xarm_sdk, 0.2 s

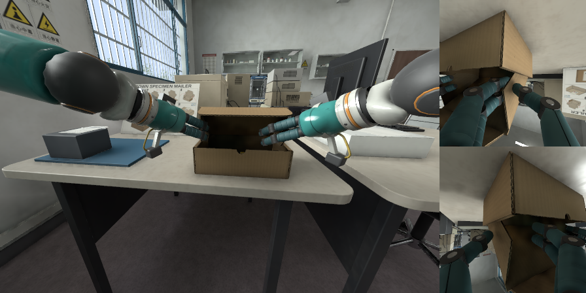R 559 -91 99, 75 49 -45, -55 84 -1, 65, tips 0 -42 146, 12 40 147, -12 40 147. L 557 110 102, 80 -42 -44, 47 88 1, 0, tips 0 7 145, 12 -11 147, -12 -7 146. Base. Head 7 18. Camera 186 11 188, 94 11 -31, 12 -99 0
right.set_servo_cartesian([559.2, -90.7, 98.8, -178.6, 63.4, -145.5])
right.set_gripper_position(437)
right.move_thumb(0.0, -41.8, 145.7)
right.move_index(11.5, 40.2, 146.8)
right.move_middle(-11.5, 40.1, 146.7)
left.set_servo_cartesian([556.5, 109.5, 102.2, 178.3, 64.1, 150.4])
left.set_gripper_position(0)
left.move_thumb(0.0, 7.0, 145.3)
left.move_index(11.5, -11.0, 147.0)
left.move_middle(-11.5, -7.0, 146.0)
base.move(0.0, 0.0, 0.0)
head.move(6.8, 18.3)

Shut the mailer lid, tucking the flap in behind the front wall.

right.set_servo_cartesian([547.5, -93.0, 100.0, -178.6, 64.6, -145.5])
right.set_gripper_position(439)
right.move_thumb(0.0, -42.1, 145.8)
right.move_index(11.5, 40.6, 146.8)
right.move_middle(-11.5, 39.8, 146.7)
left.set_servo_cartesian([557.3, 107.3, 100.6, 178.9, 63.9, 150.5])
left.move_thumb(0.0, -1.5, 142.3)
left.move_index(11.5, 3.8, 139.5)
left.move_middle(-11.5, 0.8, 142.4)
base.move(0.0, 0.1, 0.0)
head.move(6.8, 18.2)
